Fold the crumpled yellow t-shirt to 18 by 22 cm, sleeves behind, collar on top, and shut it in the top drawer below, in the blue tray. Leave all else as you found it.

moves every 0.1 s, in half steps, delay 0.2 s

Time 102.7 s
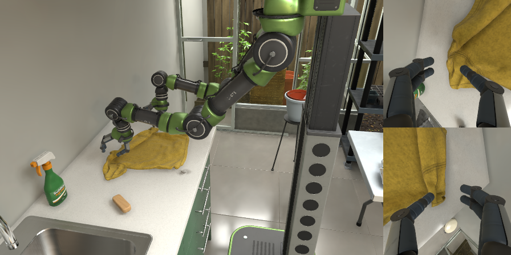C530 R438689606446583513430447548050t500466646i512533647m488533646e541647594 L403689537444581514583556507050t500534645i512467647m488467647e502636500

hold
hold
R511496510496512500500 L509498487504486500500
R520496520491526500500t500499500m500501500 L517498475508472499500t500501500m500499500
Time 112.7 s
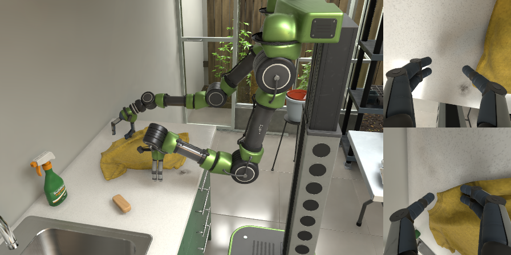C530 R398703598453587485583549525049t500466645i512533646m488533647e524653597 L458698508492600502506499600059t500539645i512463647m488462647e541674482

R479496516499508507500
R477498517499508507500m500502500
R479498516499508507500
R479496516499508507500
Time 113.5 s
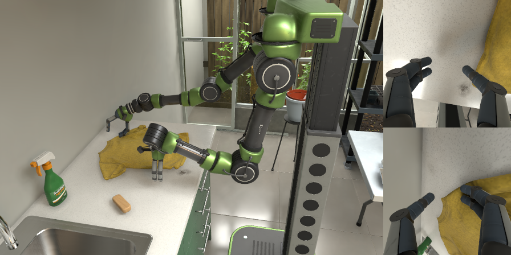C530 R389703604445583489581556516050t500466645i512533646m488534646e518646599 L458698508492600502506499600059t500539645i512463647m488462647e541674482

hold
hold
R508482499
R514466498
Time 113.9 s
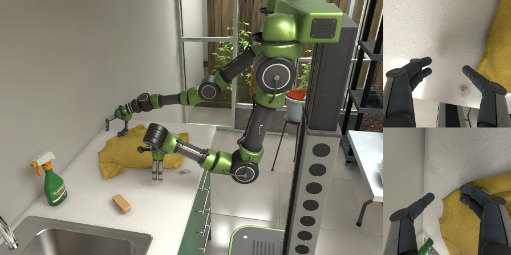C530 R389703605444582490581557515049t500466645i512533646m488533647e517645599 L458698508492600502506499600059t500539645i512463647m488462647e541674482

R524456500
R537456503500498500500
R550460508506492495500
R562468511515484489500
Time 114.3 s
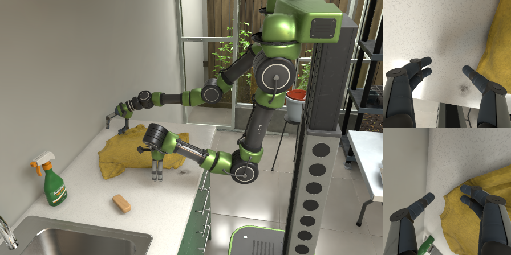C530 R391698605444582490581557516050t500466645i512533646m488533647e520648599 L457698508492600502506499600059t500539645i512463647m488462647e541674482

R573476515519478485500
R581482518520474482500
R588484519520474482500
R592486520520474482500
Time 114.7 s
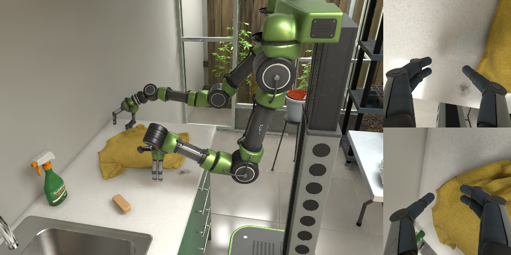C530 R402693607450586491582550528050t500466645i512533646m488533647e528655599 L458698508492600502506499600059t500539645i512463647m488462647e541674482

R596488518521474484500
R600492516520474482500
R604496512517474484500
R607500508512474483500
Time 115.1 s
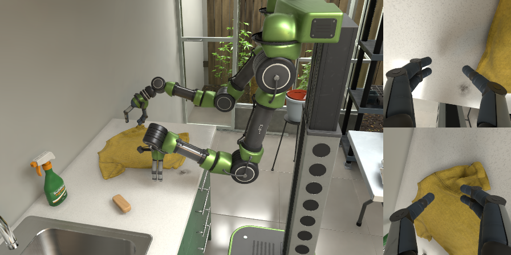C530 R418691610460592496581537546050t500466645i512533646m488533647e536661600 L458698508492600502506499600059t500539645i512463647m488462647e541674482

R610504505510474482500
R613508501508474483500
R615510502508474483500
R617510502508474483500
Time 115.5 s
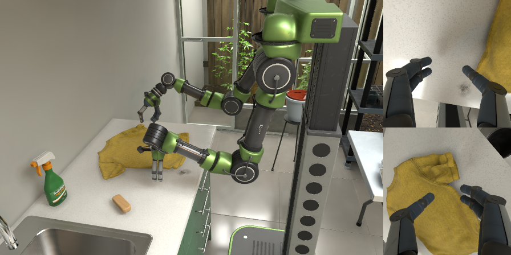C530 R437691612470595498576525560050t500466645i512533646m488533647e545666600 L458698508492600502506499600059t500539645i512463647m488462647e541674482

R616510500507474481500
R616510500507474481500
R616510498506474484500
R616512500506474484500
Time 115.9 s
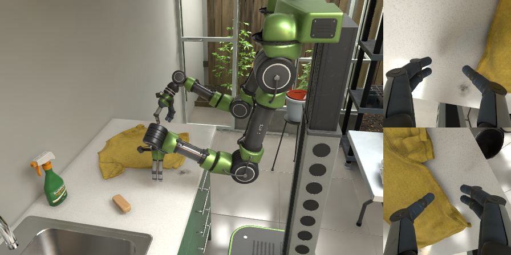C530 R457693612480598499568515572050t500466645i512533646m488533647e556670598 L458698508492600502506499600059t500539645i512463647m488462647e541674482

R616512500508474483500
R609510499508474483500
R576506498
R539504498501490493500
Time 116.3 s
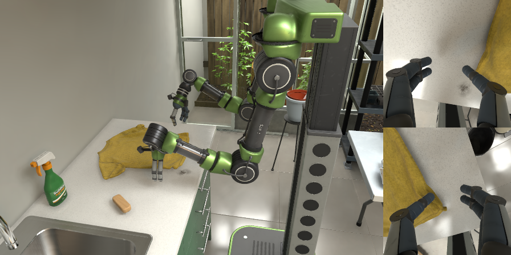C530 R478695612489599501557505582050t500466645i512533646m488533647e566674596 L458698508492600502506499600059t500539645i512463647m488462647e541674482

R513502499
hold
hold
R471496509500502500500m500499499 L510492526t500499500i500501500m500501500
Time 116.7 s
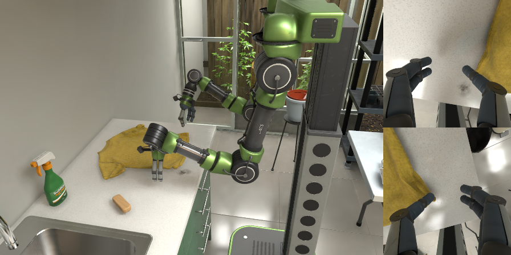C530 R485696612493600502552502586050t500466645i512533646m488533647e571675594 L458698508492600502506499600059t500539645i512463647m488462647e541674482

R442492518500506500500 L520486553499498498500
R421490525500508500500t500503500i500497500m500496499 L524480572t500496500i500503500m500503500
R414490528499506498500t500501500i500498500m500499500 L524480577500498496500t500498500i500502500
R414490528499506498500t500503500i500497500m500498500 L525480579501498497500t500495500i500504500m500504500
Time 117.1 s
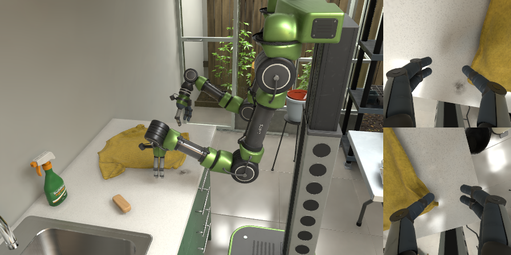C530 R479695613494600502553502585049t500466645i512533646m488532646e567674596 L459697514492600501506499600058t500538645i512463647m488463647e541674483

R414490528500506500500t500499500i500500501m500501500 L526480576501496497500t500499500i500502500m500502500
R416490527500508500500t500500501m500500501 L526478576t500497500i500503500m500503500
R418488526498508501500i500499500 L526478576501498497500t500499500i500501500m500501500
R420490523498508501500 L525480579501498497500
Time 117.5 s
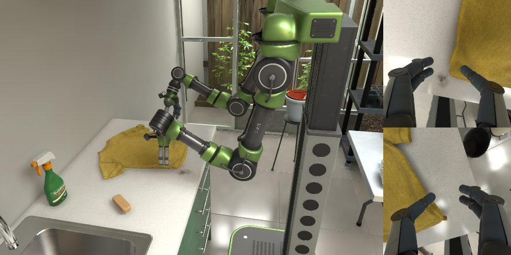C530 R463694619495600502556501583046t500468645i512531647m488531646e553669601 L463694527494600501504499600051t500534645i512466647m488466647e541674486

R424492521m500499500 L523484580500498496500i500501500m500501500
R433496517500504500500 L523490584501496497500
R444498512 L522496587501496497500
R455500507500502500500 L522500591501496497500t500496499i500503499m500503499
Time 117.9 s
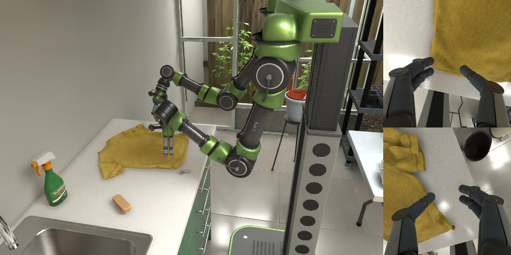C530 R449693623496600501560502580046t500468646i512530647m488531647e541662606 L467690541496600501502499600049t500534645i512467647m488467647e540673490

R460502503500502500500 L522502591501496497500t500497500i500503500m500503500
R461504502502502499500 L521504594500494500500t500495499i500504499m500504499
R463504501501502497500 L521504594500494500500t500499500i500502500m500502500
R463504501 L519504595t500496500i500503500m500503500
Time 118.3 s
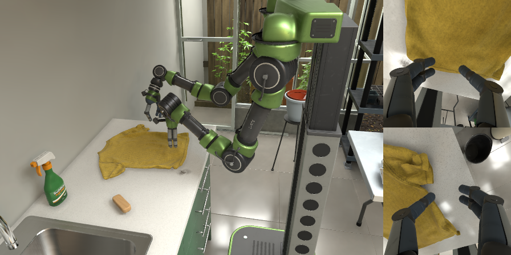C530 R441693625497600501561502579045t500468646i512530647m488531647e533657608 L471691557498600500500500600044t500531645i512470646m488470646e538672495

R463504501499502498500 L519504595502496499500t500500501i500501501m500501501
R463504501 L519504595502496499500t500497500i500503500m500502500
R463504501499502498500 L521504594501494497500t500501500i500500501m500499500
R463502501 L519504595t500500501i500501500m500501500
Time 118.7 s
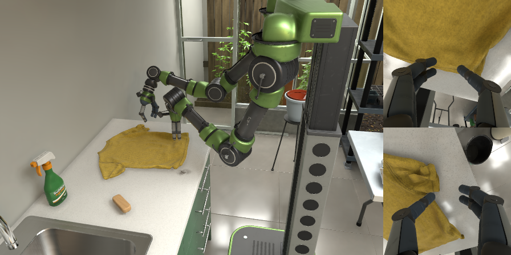C530 R434694626498600501562501579045t500468646i512530647m488531647e527652609 L474692574498600500497500600039t500528645i512472647m488472647e535670502

R465504501499502498500 L520506592502494499500t500501500m500499500
R468506501 L517508585502494499500t500496499i500503499m500503499
R471510500 L516512574t500499500i500501500m500502500
R479514498500502500500 L512520556t500497500i500503500m500502500
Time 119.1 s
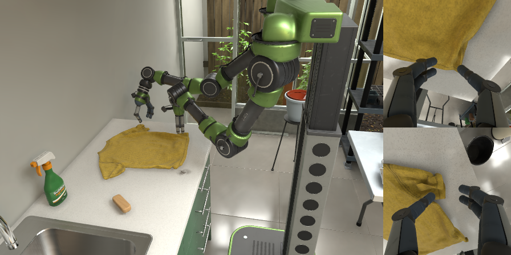C530 R427696626500600500563500578045t500468646i512530647m488531647e521646611 L478693591499600500494500600039t500528645i512473647m488472646e533667511

R488520497 L510530537t500501500i500500501
R495526498 L506538517i500499500
R499528498 L504542505t500501500i500499500
R501520497 L502532499
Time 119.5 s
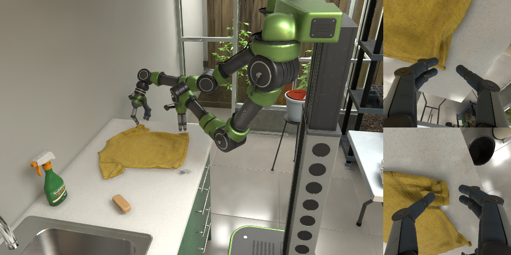C530 R423699627500600500563500577045t500468646i512530647m488531647e516641612 L480697601500600500492500600035t500526645i512475647m488474646e532664517

hold
hold
hold
hold
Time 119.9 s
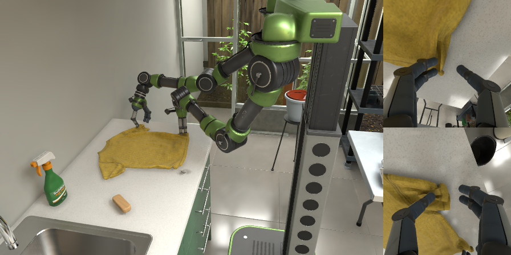C530 R423702627500600500563500577045t500468646i512530647m488531647e516640612 L480702602500600500492500600036t500527645i512474647m488474646e533665516

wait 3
R503496497 L500498496
hold
hold
L503498497
hold
hold
R503504497 L502504499
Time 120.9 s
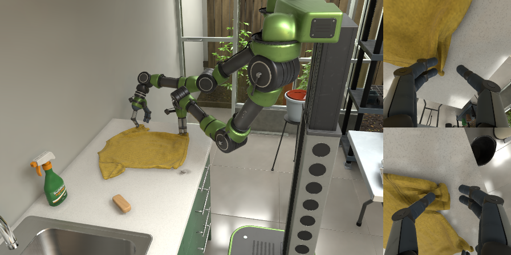C530 R423702627500600500563500577045t500468646i512530647m488531647e516640612 L479702601500600500492500600036t500527645i512474647m488474646e533665516

R503510497 L500512500
R503514497 L498516501
R501514497 L498518501
R501514497 L498516501
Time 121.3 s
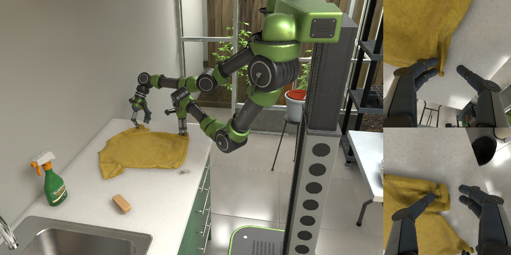C530 R423704627500600500563500577045t500468646i512530647m488531647e516640612 L479704601500600500492500600036t500527645i512474647m488474646e533665516

R501514497t500501500 L500516500i500501499m500499500
Rt500505498i500497499m500496499 L502510499t500496499i500504499m500503500
R502504495t500504500i500497500m500496500 L503504497t500497500i500503500
Rt500506498i500496499m500496499 L502502495t500496499i500503499
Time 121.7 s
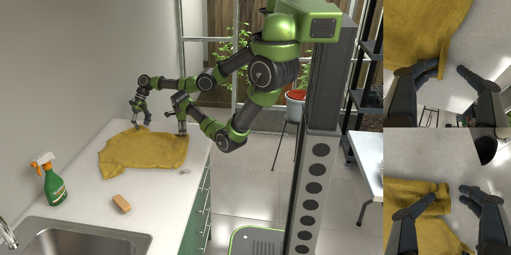C530 R423706627500600500563500577045t500468646i512530647m488531647e515639612 L479707602500600500492500600036t500527645i512475646m488474646e533665516

R499500494t500513497i500490498m500490498 L501500493t500488497i500509498m500509498
Rt500501500i500499500m500499500 L501500493t500499500i500501500m500501500
R499498494t500507499i500494499m500494499 L501500493t500493498i500506499m500506499
Rt500499502i500500501m500500501 L502500495t500502502i500500501m500500501
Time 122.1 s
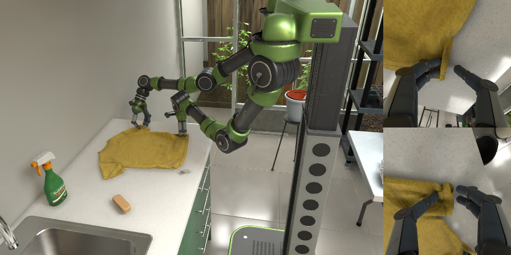C530 R422707626500600500563500577028t500478643i512523645m488523645e515639612 L479707601500600500492500600022t500519643i512480645m488480645e533665516

R499498494t500504500i500496500m500496500 L503500492t500497500i500502500m500502500
Rt500515495i500488497m500487497 Lt500489496i500509497m500509497
R499498494t500527487i500478492m500477492 L503500492t500498501i500502501m500502501
Rt500526486i500478491m500477491 Li500501502m500501502
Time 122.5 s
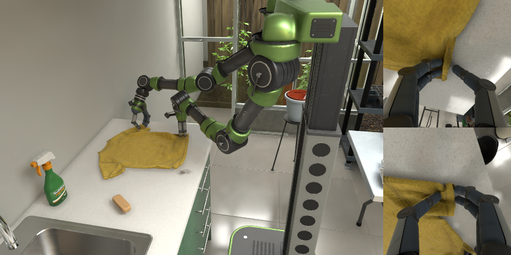C530 R422707625500600500563500577023t500481644i512521646m488521646e515639612 L479707601499600500492500600018t500518644i512483645m488483645e533665515

R499496494t500517491i500483494m500483493 L501498493t500500501i500500501m500500501
Rt500511496i500489497m500487496 L503500492t500485493i500511496m500511496
R499496494i500488496m500487495 L503500492t500479490i500515494m500515494
Rt500513494i500487495m500485494 L501498493t500504502i500497501m500497501
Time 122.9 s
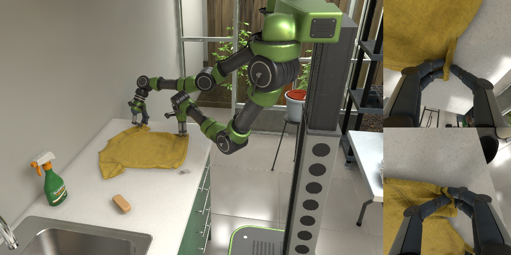C530 R421707625500600500563500577000t500497637i512507642m488508642e514638611 L479707600500600500492500600010t500514644i512487645m488487645e534665515

R499498494t500513494m500486494 L501498493t500498500i500503500m500503500
Rt500510496i500489496m500487495 Lt500488494i500512496m500512496
Rt500508497i500491497m500489496 Lt500481489i500516493m500516493
Rt500506498i500493497m500491496 Lt500485492i500513494m500513494
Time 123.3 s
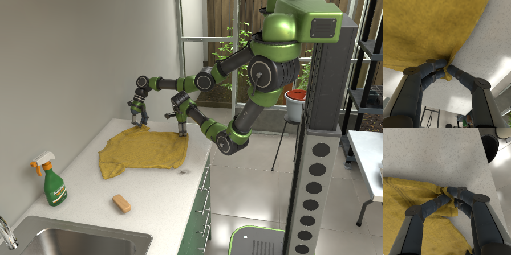C530 R421707624500600500563500577000t500498639i512507643m488508644e514637611 L479707599500600500492500600000t500507642i512492644m488492644e534666514

Rt500504499i500494498m500493497 Lt500488494i500510496m500510496
Rt500501501i500497499m500495498 Lt500490496i500508497m500508497
Rt500498502i500499500m500497499 Lt500492497i500507498m500507498
Rt500507498i500492497m500490496 Lt500483490i500514493m500514493
Rt500516491i500483492m500482491 Lt500479487i500518491m500518491
Rt500520488i500480490m500479489 Lt500478486i500519490m500519490
Rt500520487m500479489
Ri500481490m500479489
Ri500481490
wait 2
R504490494 L501494497502500499500
R502478490501500502500 L502488495506502499500
R501468484502500504500 L502482490510502498500
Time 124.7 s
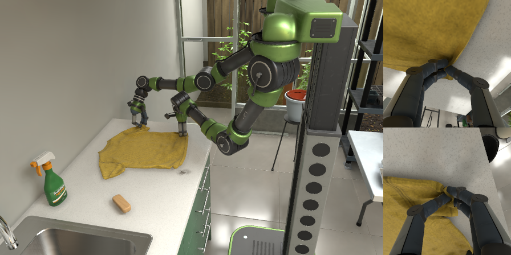C530 R421707624500600500563500577000t500498641i512506644m488507645e514637611 L479707599500600500492500600000t500505641i512494644m488494644e534666514

R500462480 L503480488513504499500
R500462476502500504500 L502478486513504499500
R498464472 L501480484511504500500
R497466469502502504500 L501480484511504500500
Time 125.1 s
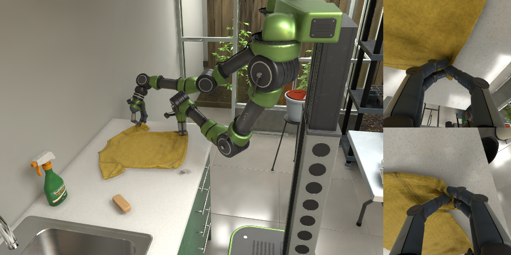C530 R421702622499600500563501577000t500498641i512506644m488507645e515640610 L479704598501600506494494600000t500505641i512494644m488494644e534667512

R498468466 L501480482513504499500
R498470461500502504500 L502482479513504499500
R497470460 L503482479513504499500
R495472456500500504500 L503484477512504497500
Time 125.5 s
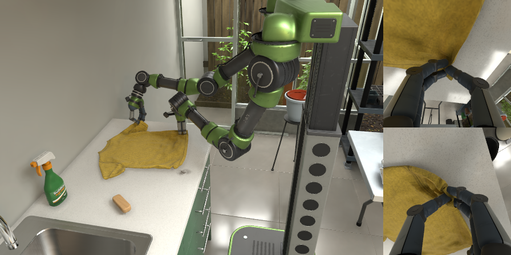C530 R420697617497600501564501577000t500498641i512506644m488507645e516642607 L479701595501599513496487599000t500505641i512494644m488494644e535668508

R495476456502500504500 L503486477510506498500
R494480452502500504500 L502488475511504500500
R493482451 L502488475513504499500
R495486460 L502492481
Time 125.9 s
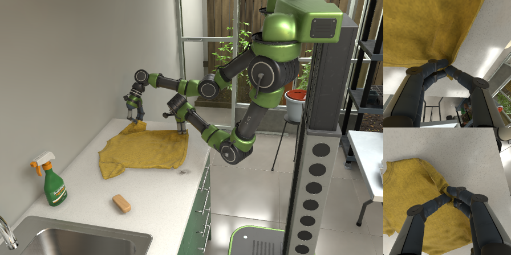C530 R418692610494600501564503577000t500498641i512506644m488507645e517644604 L480698592503598520499480598000t500505641i512494644m488494644e537670504

R498490477501500502500 L501494488506502499500
hold
hold
R504498498
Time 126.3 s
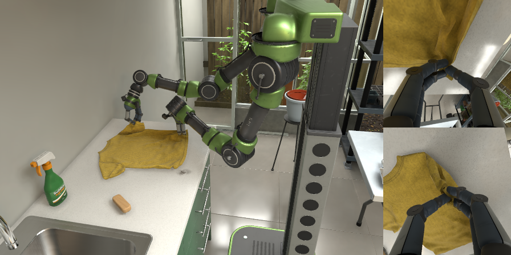C530 R417690604493600502564503577000t500498641i512506644m488507645e517645600 L479697589504597525500475597000t500505641i512494644m488494644e538671501

hold
hold
R498496481501500502500 L502496490504502500500
R495494465 L502496481508504499500
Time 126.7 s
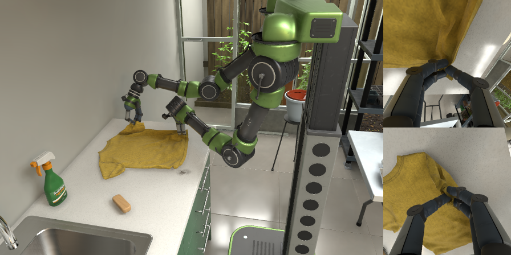C530 R417690604493600502564503577000t500498641i512506644m488507645e517645600 L480697589504597525500475597000t500505641i512494644m488494644e538671501

R494494452500502504500 L502496475511504500500
R494496448 L503496472511504500500
R496500447500502504500 L504498474511504500500
R495502450502500504500 L502500475513504499500
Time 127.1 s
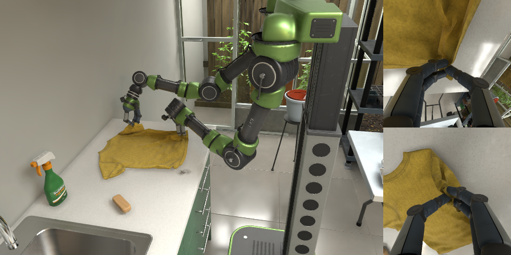C530 R416690598492600502565504576000t500498640i512506644m488507645e517645598 L480697586505595529502470596000t500505641i512494644m488494644e539672499

R496506452502500504500 L502502475513504499500
R494510452502500504500 L502504475512504497500
R495514456500500504500 L503506477510504498500
R495516456500500504500 L502508479511504500500
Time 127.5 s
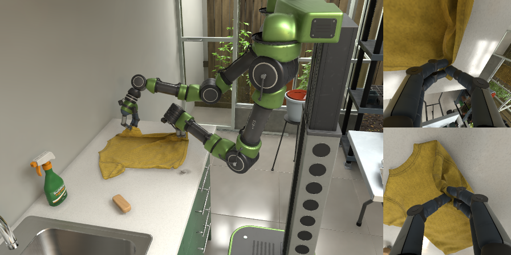C530 R414690590490599503565505576000t500498640i512506644m488507645e518646594 L480697582507593536504464593000t500505641i512494644m488494644e542673495

R497518460500500504500 L502510481513504499500
R496520462502502504500 L502512481513504499500
R498524466502502504500 L501512482513504499500
R498526470 L501512484511504500500
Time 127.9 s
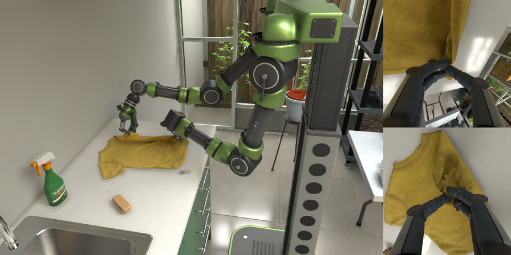C530 R413694582487599503565506576000t500498640i512506644m488507645e518647591 L480699579509590542506457590000t500505641i512494644m488494644e544674492

R498528472500500504500 L502514486511504500500
R500528476500500504500 L503516488511504500500
R500530480500500504500 L502516490513504499500
R500530487500500504500 L501516493513504499500
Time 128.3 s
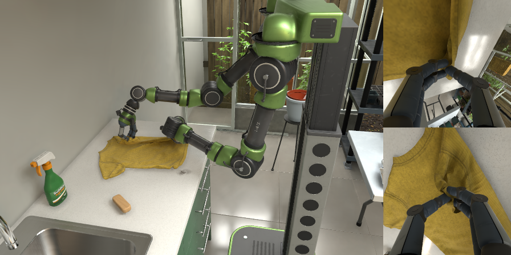C530 R412699577485599504565507576000t500498640i512506644m488507645e518648588 L480701576510587548508451587000t500505641i512494644m488494644e545675489

R502520490 L502512495
R502510495501500502500
hold
hold
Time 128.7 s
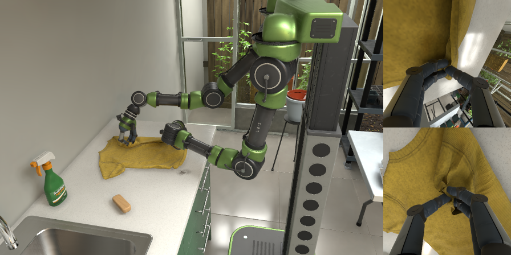C530 R412703575484599504565508576000t500498640i512506644m488507645e519648587 L480703575512584553509446583000t500505641i512494644m488494644e546675488

hold
hold
R503498501 L503498501
R503498503 L503500503
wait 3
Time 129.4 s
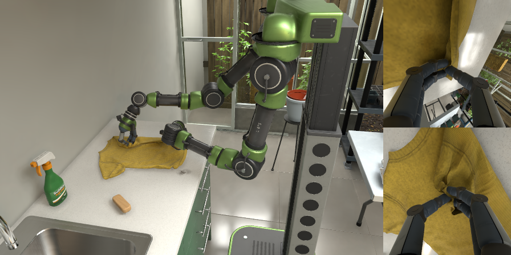C530 R412704575483599504565508576000t500498640i512506644m488507645e519649587 L480704575512584553509445583000t500505641i512494644m488494644e547675488

hold
R501498497 L501500493502502499500
R499500494 L501500488504502500500
R498500490 L501500484506502499500
R500500489 L501500482506500499500
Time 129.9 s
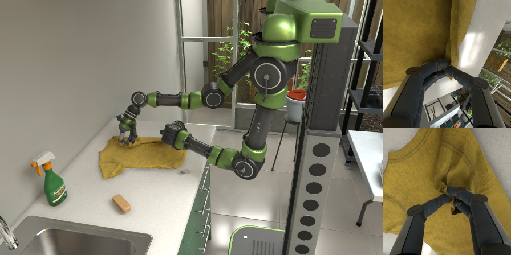C530 R412704575483599504565508576000t500498640i512506644m488507645e519649587 L480704575512584554509445583000t500505641i512494644m488494644e547675488

R500500489 L500500480508500499500
R500500491 L500500480508502499500
R499500492 L501500482506502499500
R499500492 L500500485506502499500
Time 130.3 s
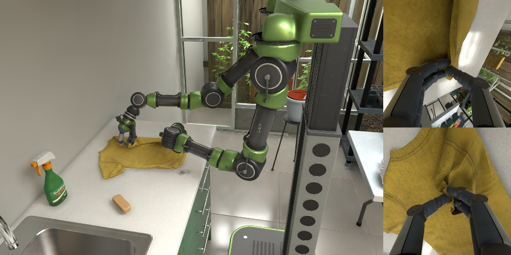C530 R411704573483599504565508576000t500498640i512506644m488507645e519648586 L480704572513581557509442581000t500505641i512494644m488494644e548675487

L500498489
hold
hold
hold
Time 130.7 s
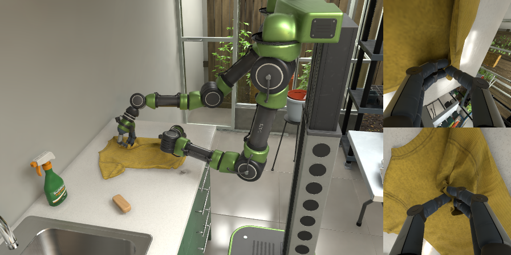C530 R411704572483599504565508576000t500498640i512506644m488507645e518647585 L479704570514579560510439578000t500505641i512494644m488494644e548675486

hold
R501498497 L502500499
R500498496t500515491i500484492m500483491 Lt500481489i500516492m500517492
Rt500503499i500495498m500493497 L503500497t500487493i500511495m500511495
R500498496t500489504i500506502m500505501 Lt500501500i500499500m500499500
R498498496t500484505i500510502m500509501 Lt500511504i500491502m500491502
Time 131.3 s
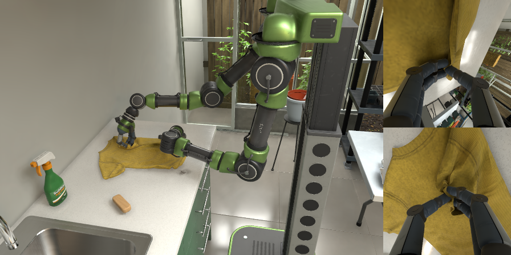C530 R410704571483599504565508576000t500498640i512506644m488507645e518647585 L479704569514579560510439578000t500505641i512494644m488494644e548675486

R498496496t500484505m500509501 L502500499t500512504i500490502m500490502
R500494496t500487502i500510501m500510501 L500498496t500516504i500487502m500487502
R500492496t500495501i500505501m500505501 L501496493t500507501i500494501m500494501
R500484496t500497500i500504500m500504500 L500492489t500505500i500495500m500495500
